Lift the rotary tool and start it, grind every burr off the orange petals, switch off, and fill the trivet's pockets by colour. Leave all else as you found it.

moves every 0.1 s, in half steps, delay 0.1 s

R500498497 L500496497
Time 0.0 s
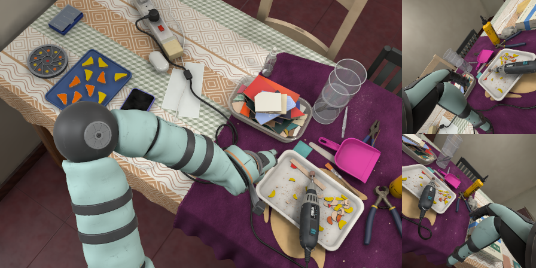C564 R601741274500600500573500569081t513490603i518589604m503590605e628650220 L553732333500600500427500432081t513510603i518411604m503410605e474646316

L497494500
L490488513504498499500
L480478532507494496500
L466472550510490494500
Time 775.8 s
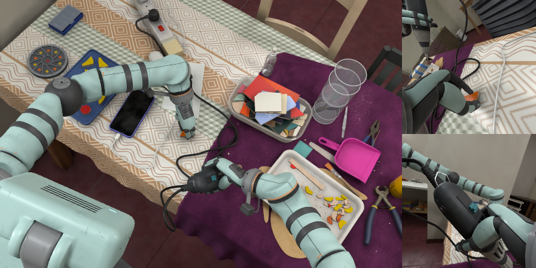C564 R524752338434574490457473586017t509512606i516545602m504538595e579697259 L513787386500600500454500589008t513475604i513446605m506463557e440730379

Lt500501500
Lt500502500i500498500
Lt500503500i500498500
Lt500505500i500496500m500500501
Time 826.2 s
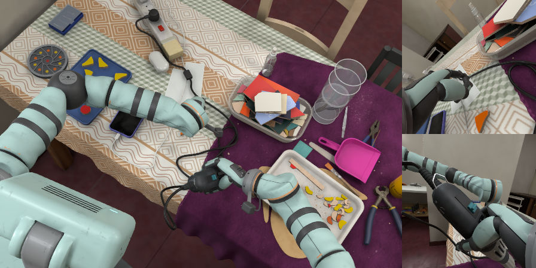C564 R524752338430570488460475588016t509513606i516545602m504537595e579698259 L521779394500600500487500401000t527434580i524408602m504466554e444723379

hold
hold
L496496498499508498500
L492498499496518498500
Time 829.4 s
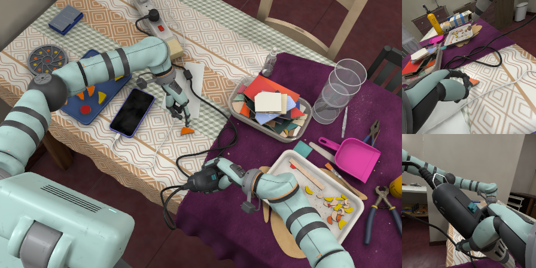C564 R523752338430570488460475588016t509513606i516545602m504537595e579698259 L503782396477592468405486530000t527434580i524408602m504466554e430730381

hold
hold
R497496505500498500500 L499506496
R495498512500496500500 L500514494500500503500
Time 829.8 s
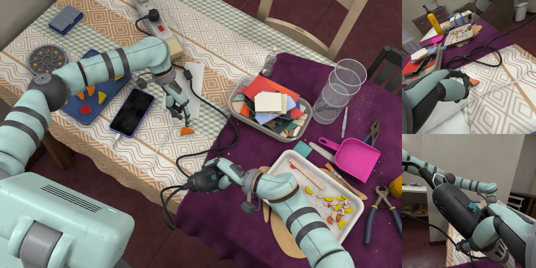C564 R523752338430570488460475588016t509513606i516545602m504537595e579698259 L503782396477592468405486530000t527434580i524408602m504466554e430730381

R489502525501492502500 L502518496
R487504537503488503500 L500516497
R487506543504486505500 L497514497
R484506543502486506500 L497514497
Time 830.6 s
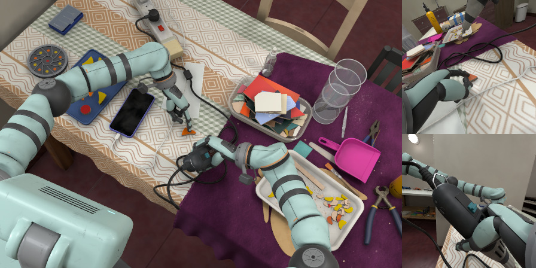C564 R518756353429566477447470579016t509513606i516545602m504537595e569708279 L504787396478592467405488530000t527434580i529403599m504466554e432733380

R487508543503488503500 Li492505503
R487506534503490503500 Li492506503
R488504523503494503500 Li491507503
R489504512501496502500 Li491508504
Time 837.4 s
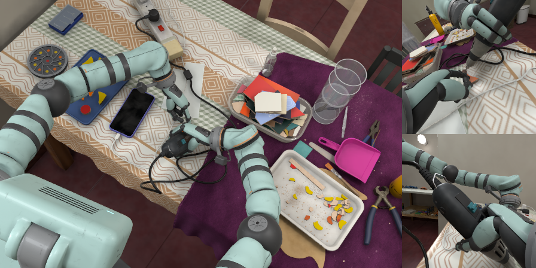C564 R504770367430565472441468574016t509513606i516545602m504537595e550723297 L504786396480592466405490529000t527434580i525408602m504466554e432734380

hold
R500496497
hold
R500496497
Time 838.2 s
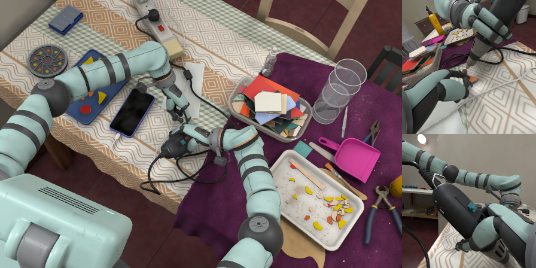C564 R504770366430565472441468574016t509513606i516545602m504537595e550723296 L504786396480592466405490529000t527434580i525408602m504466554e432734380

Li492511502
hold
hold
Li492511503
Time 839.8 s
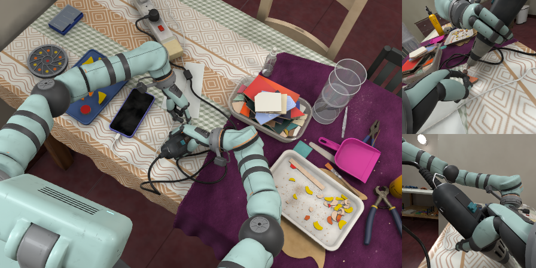C564 R504770366430565472441468574016t509513606i516545602m504537595e550723296 L504786396480592466405490529000t527434580i524408602m504466554e432734380

Li493511503
hold
hold
hold
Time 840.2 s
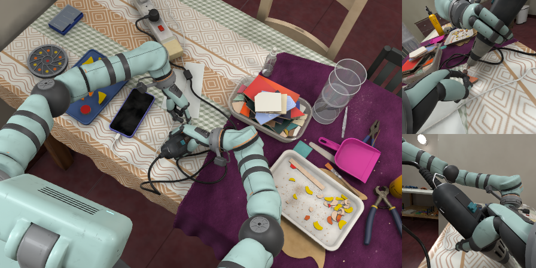C564 R504770366430565472441468574016t509513606i516545602m504537595e550723296 L504786396480592466405490529000t527434580i524408602m504466554e432734380

hold
Li493510503
hold
hold
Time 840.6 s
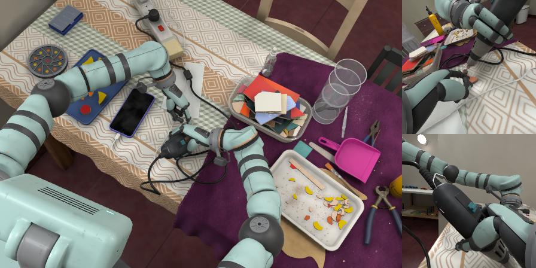C564 R504770366430565472441468574016t509513606i516545602m504537595e550723296 L504786396480592466405490529000t527434580i524408602m504466554e432734380

hold
R500496500
hold
hold
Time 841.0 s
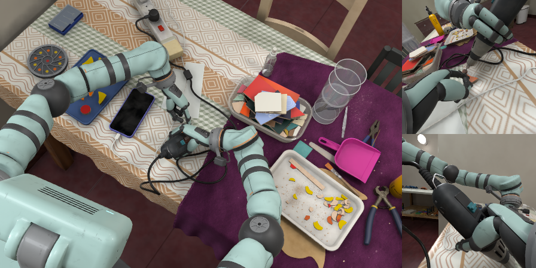C564 R504770366430565472441468574016t509513606i516545602m504537595e550723296 L504786396480592466405490529000t527434580i524407602m504466554e432734380

Li493511503
hold
hold
hold
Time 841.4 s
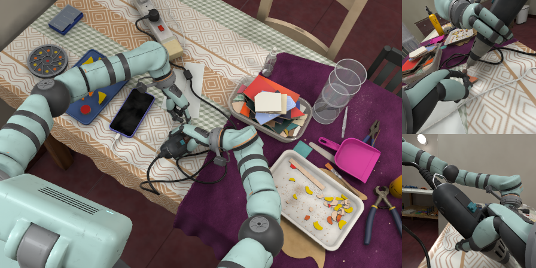C564 R504770366430565472441468574016t509513606i516545602m504537595e550723296 L504786396480592466405490529000t527434580i524407602m504466554e432734380

hold
hold
hold
hold
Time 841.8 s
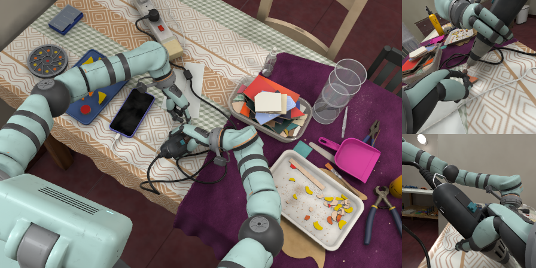C564 R504770366430565472441468574016t509513606i516545602m504537595e550723296 L504786396480592466405490529000t527434580i524408602m504466554e432734380

hold
hold
hold
hold
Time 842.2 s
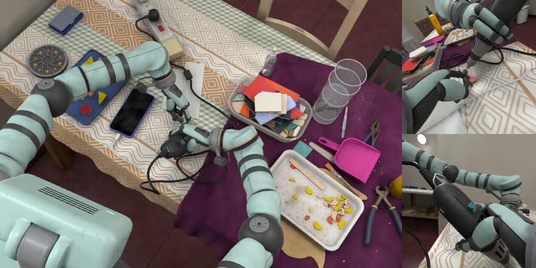C564 R504770366430565472441468574016t509513606i516545602m504537595e550723296 L504786396480592466405490529000t527434580i524408602m504466554e432734380

hold
hold
hold
hold
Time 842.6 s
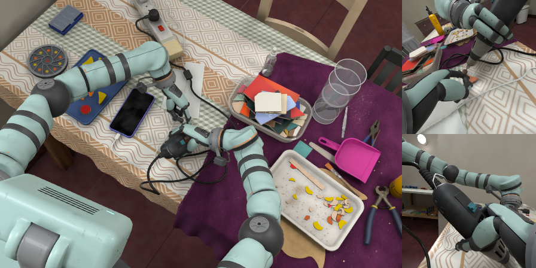C564 R504770366430565472441468574016t509513606i516545602m504537595e550723296 L504786396480592466405490529000t527434580i524408602m504466554e432734380

hold
Li494512503
hold
hold
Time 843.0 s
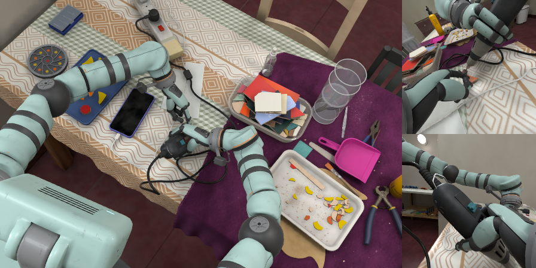C564 R504770366430565472441468574016t509513606i516545602m504537595e550723296 L504786396480592466405490529000t527434580i524408602m504466554e432734380

hold
hold
hold
hold
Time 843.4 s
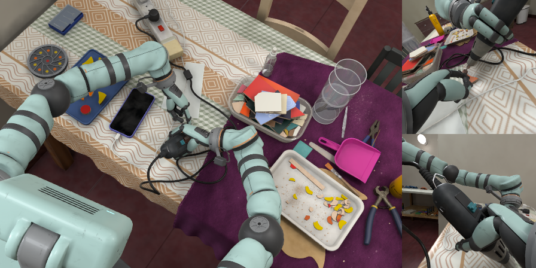C564 R504770366430565472441468574016t509513606i516545602m504537595e550723296 L504786396480592466405490529000t527434580i524408602m504466554e432734380

hold
hold
Li493511503
hold
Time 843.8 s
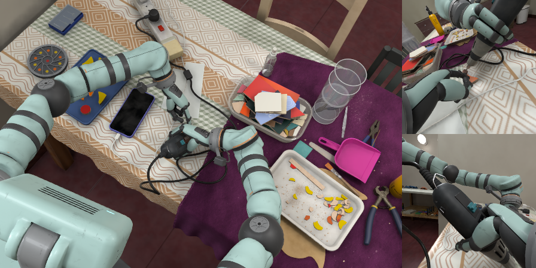C564 R504770366430565472441468574016t509513606i516545602m504537595e550723296 L504786396480592466405490529000t527434580i524408602m504466554e432734380

hold
hold
R504494499
R509490495
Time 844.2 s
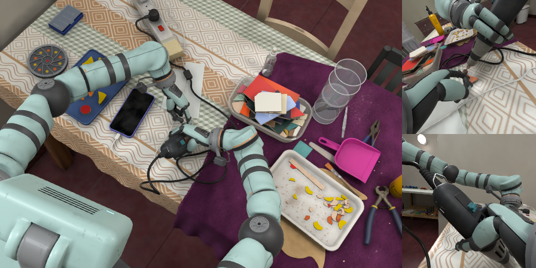C564 R504770366430565472441468574016t509513606i516545602m504537595e550723296 L504786396480592466405490529000t527434580i524408602m504466554e432734380

R517484486499502498500
R526476472499506498500
R536464453499512496500
R543456437496516495500 L495516497
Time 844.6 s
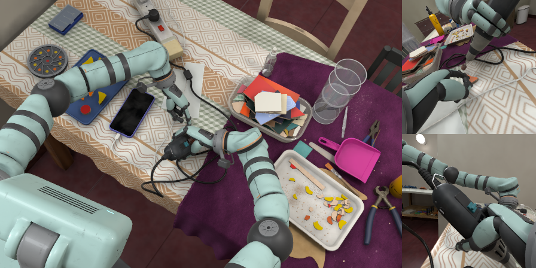C564 R508767362429566474443469576016t509513606i516545602m504537595e561717289 L504786396480592466405490529000t527434580i524408602m504466554e432734380

R546452427496518495500 L495506497
R547452426496518495500 L496496495
R544454428496518495500 L496482495506494508500i494511503
R538456434496516495500 L499474496509484508500
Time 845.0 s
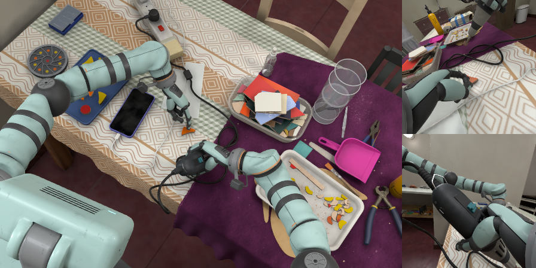C564 R517759349429568481452472583016t509513606i516545602m504537595e573708274 L504785396478592466405488529000t527434580i521410603m504466554e431733380

R527464448496512495500 L504476492512468505500i501500500
R517476465496506498500 L508484488515454503500i505493498
R509486482497502500500 L510490487517448501500i506491498
L511492488517446501500i504493498
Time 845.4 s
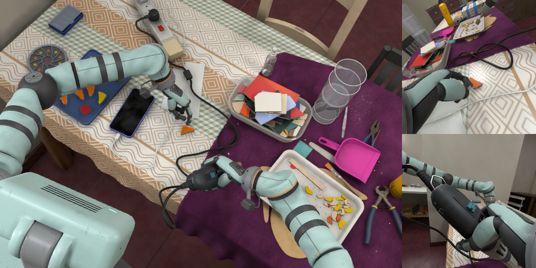C564 R523752338429569487460476588015t509513606i516545602m504537594e579699259 L506781394484594471401483500000t527434580i521413604m504466554e421729383

L514494488517446501500
L514494488518448500500i501498499
L512492487518448500500
L512492487517446501500
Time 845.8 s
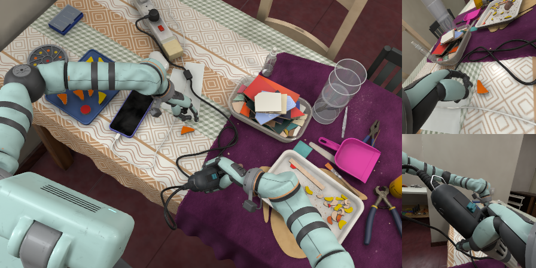C564 R524752338429569486460476588015t509513606i516545602m504537594e579699259 L509781392493598479410485460000t527434580i524408602m504466554e418724384

L512492487517446501500
L512492487518446500500
L515494487518444500500
L514494488517446501500
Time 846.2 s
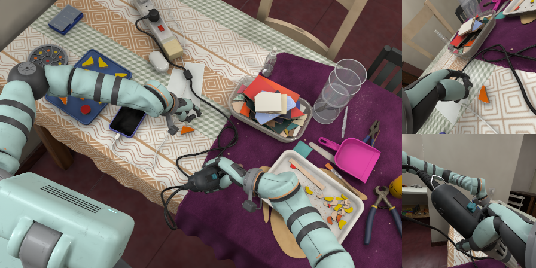C564 R524752338429569486460476588015t509513606i516545602m504537594e579699259 L512780390498599489430491429000t527434580i524408602m504466554e422723384

L511494488514458501500
L508494491510470499500
L503496495506482500500
hold
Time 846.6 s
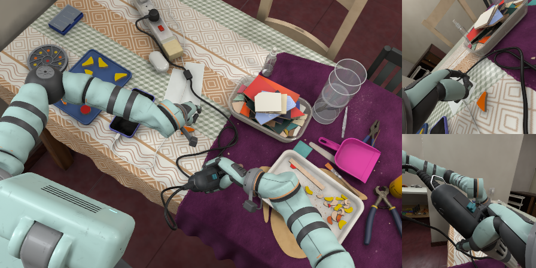C564 R524752338429569486460476588015t509513606i516545602m504537594e579699259 L515779389500600499456499410000t527434580i524408602m504466554e431724383

hold
hold
hold
R497496497
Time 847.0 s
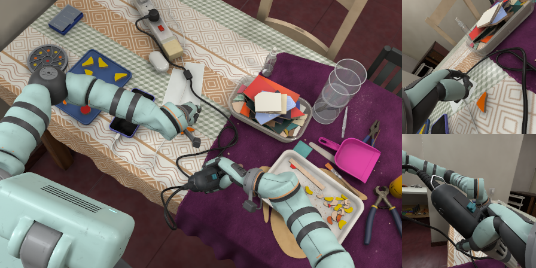C564 R524752338429569486460476588015t509513606i516545602m504537594e579699259 L515779389499600500459500409000t527434580i524408602m504466554e432724383

hold
hold
hold
hold
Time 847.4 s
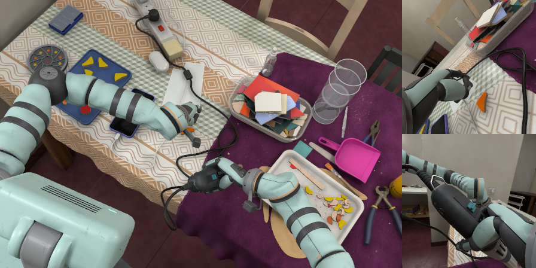C564 R524752338429569486460476588015t509513606i516545602m504537594e579699259 L515779389499600500459500409000t527434580i524408602m504466554e432724383

L505498506500492500500e516496497
L514498514499482498500
L525496523499470498500
L530496532502462499500
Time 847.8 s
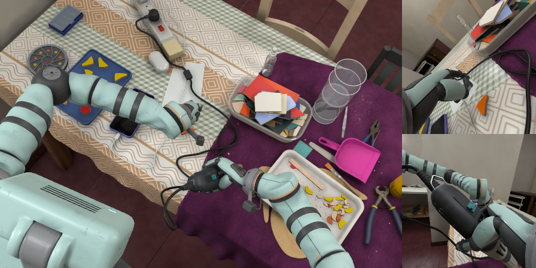C564 R524752338429569486460476588015t509513606i516545602m504537594e579699259 L517779391500600499467499405000t527434580i524408602m504466554e438724381

L526496528502466499500
L518496519502478499500
L509496508502488499500
hold
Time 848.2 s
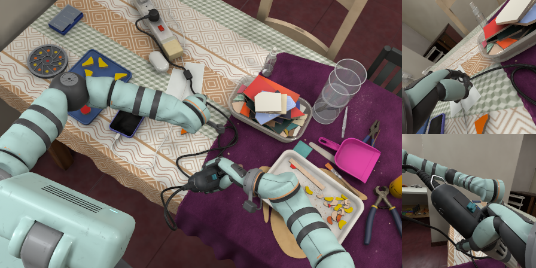C564 R524752338429569486460476588015t509513606i516545602m504537594e579699259 L523779397500600500488500401000t527434580i524408602m504466554e445724378

L496496498500500500500
L496496498
hold
hold
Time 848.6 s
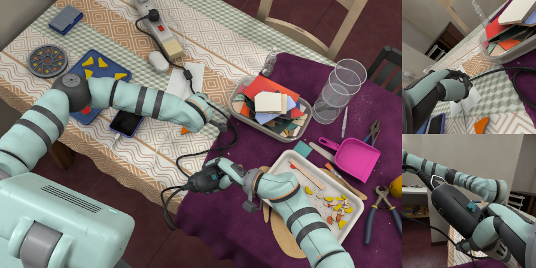C564 R524752338429569486460476588015t509513606i516545602m504537594e579699259 L523779397500600500489500401000t527434580i524408602m504466554e445724378

hold
hold
hold
hold
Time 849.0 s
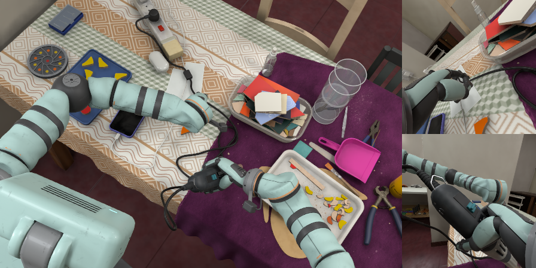C564 R524752338429569486460476588015t509513606i516545602m504537594e579699259 L523779397500600500489500401000t527434580i524408602m504466554e445724378

hold
hold
hold
hold
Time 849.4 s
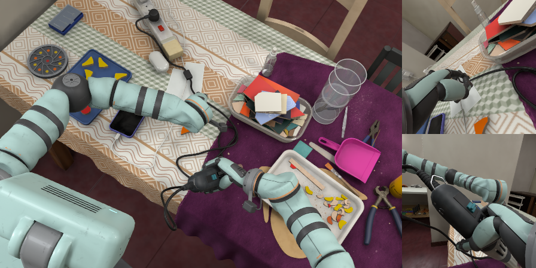C564 R524752338429569486460476588015t509513606i516545602m504537594e579699259 L523779397500600500489500401000t527434580i524408602m504466554e445724378

hold
hold
hold
hold
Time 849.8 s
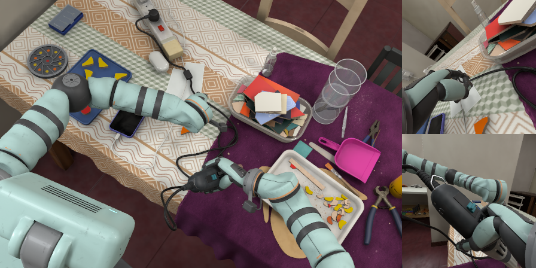C564 R524752338429569486460476588015t509513606i516545602m504537594e579699259 L523779397500600500489500401000t527434580i524408602m504466554e445724378

hold
hold
hold
hold
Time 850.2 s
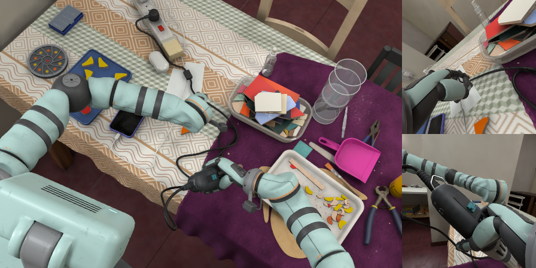C564 R524752338429569486460476588015t509513606i516545602m504537594e579699259 L523779397500600500489500401000t527434580i524408602m504466554e445724378

hold
hold
hold
hold
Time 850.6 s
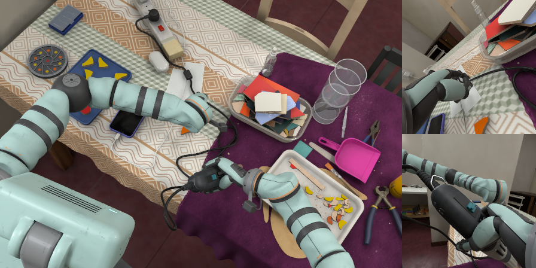C564 R524752338429569486460476588015t509513606i516545602m504537594e579699259 L523779397500600500489500401000t527434580i524408602m504466554e445724378

Lt500504504i499500500
Lt498520518i495501501m501499502
Lt493543526i492502502m501499504
Lt489562521i491503502m501499506
